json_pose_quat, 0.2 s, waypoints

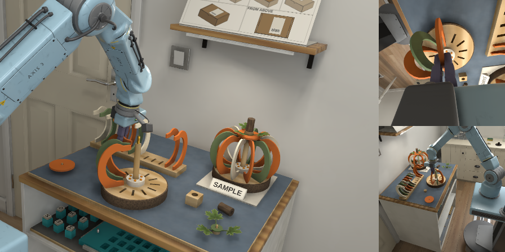R 568 -42 172, 0 16 -99, 100 1 0, 5. Base. Camera -264 -664 610, 85 41 -34, 47 -87 12
{"arm": {"position": [0.568, -0.042, 0.172], "rotation": [0.057, -0.703, -0.707, -0.057], "gripper": 0.005}, "base": [0.000, 0.000, 0.000]}

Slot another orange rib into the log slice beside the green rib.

{"arm": {"position": [0.568, -0.042, 0.167], "rotation": [0.057, -0.703, -0.706, -0.057], "gripper": 0.000}}
